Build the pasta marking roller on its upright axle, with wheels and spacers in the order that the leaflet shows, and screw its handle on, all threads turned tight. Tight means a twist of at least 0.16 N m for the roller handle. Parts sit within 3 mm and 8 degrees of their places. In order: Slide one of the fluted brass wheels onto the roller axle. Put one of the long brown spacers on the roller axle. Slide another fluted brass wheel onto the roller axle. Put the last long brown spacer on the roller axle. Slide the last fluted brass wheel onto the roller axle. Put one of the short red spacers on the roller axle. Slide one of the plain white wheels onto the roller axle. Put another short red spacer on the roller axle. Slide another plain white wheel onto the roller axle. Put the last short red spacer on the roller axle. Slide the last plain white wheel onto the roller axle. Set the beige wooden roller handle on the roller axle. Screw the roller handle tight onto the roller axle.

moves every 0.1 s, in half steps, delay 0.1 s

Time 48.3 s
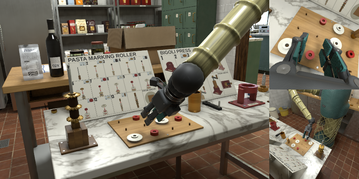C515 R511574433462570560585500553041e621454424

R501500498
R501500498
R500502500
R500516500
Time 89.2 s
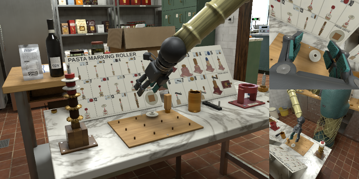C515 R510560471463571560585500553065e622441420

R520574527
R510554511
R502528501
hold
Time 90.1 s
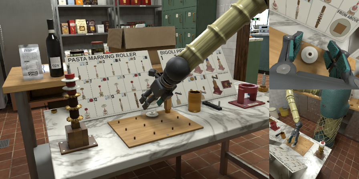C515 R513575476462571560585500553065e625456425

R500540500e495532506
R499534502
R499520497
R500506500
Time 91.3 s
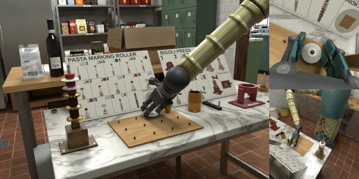C515 R513583476463571560585500553052e624463426

R497460496500500500490
R487446490
R475442479
R458434467
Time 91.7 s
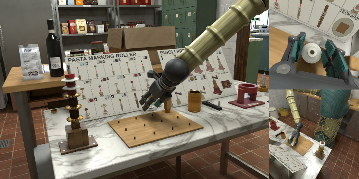C515 R512576475462571560585500553052e624457425

R445428458e457438479
R438424453e448436475
R438426453
R441426452
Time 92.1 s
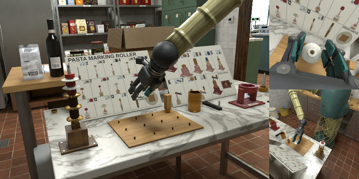C515 R500559465463571560585500553051e616444421

R440426454
R438426453
R437426450
R439426451
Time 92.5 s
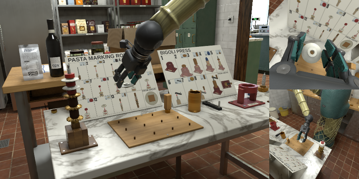C515 R487543455463571560585500553051e606432414

R439428451e455452463
R436428452e456454461
R437430450e457462464
R436432449e459466465
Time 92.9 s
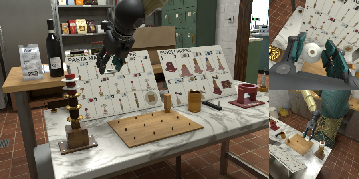C515 R473527444463571560585500553051e597422407

R436434449e457470464
R432438448e455474465
R433446446e452480466
R436466449
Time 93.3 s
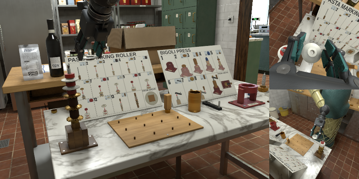C515 R458513433463571560585500553051e587415399

R443492453
R453510464
R465518472
R481514484
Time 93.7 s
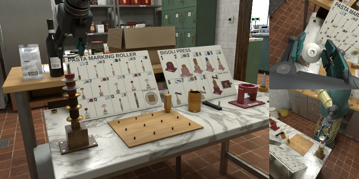C515 R447512424463571560585499553051e576415393

hold
hold
hold
R500510500
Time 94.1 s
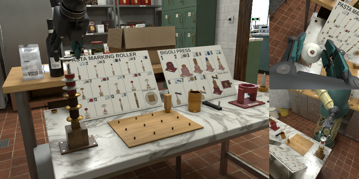C515 R445513422463571560585500553051e574416393

R498518499
R500524500
R500526500
R500528500
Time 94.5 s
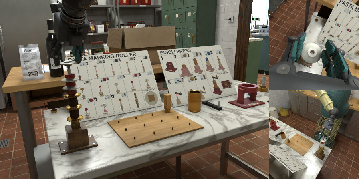C515 R445517422463571560585500553051e573418393

R500530500e499528517
R501522498e508534526
R502510501500500500514e509526522
Re507512512
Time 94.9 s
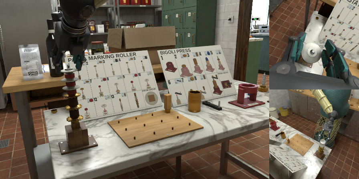C515 R445522422463571560585500553052e572424397

hold
hold
R502498496
R515492478
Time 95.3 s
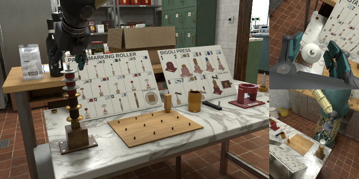C515 R445522422463571560585500553066e573425398

R527486457
R536484442
R544492441
R551502467496502498500
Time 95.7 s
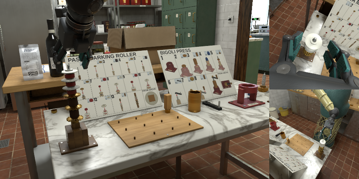C515 R452520412462570560585500553066e576421397

R563514499491502496500
R574524531488504492500
R579530553485504490500
R577532566483504490500
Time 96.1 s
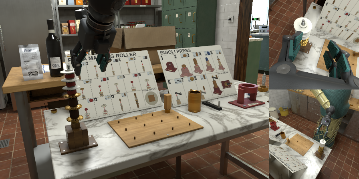C515 R466523414466575556586500552066e586418400

R577534572481504489500
R572534572481504489500
R569532573479506488500
R568532572477506487500
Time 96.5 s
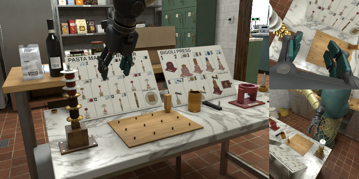C515 R483531430474585546587500549066e601423409

R567532574477506487500
R568534575478506490500
R568536575478506490500
R565536573478506490500
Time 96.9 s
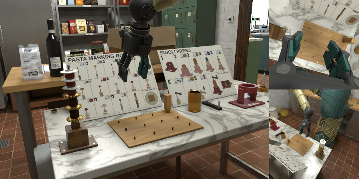C515 R498538446484594531589500545066e614432416

R563538572479506488500
R565538573481506489500
R564540570480504491500
R566542571482504491500
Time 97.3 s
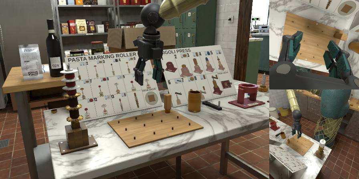C515 R512546462493598516591500541066e623444421

R565546569484504492480
R564548566486504493500
R559548562487504494500
R546540548491502496500
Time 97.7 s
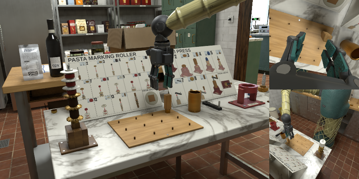C515 R526557477498600503592500539046e628456425

R533530533
R516514517499502497500
hold
hold
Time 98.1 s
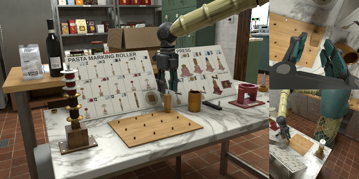C515 R532562483500600499593500538046e630463426

hold
hold
R500512500502498501500
R502528501500496500500
R502544501500496500500
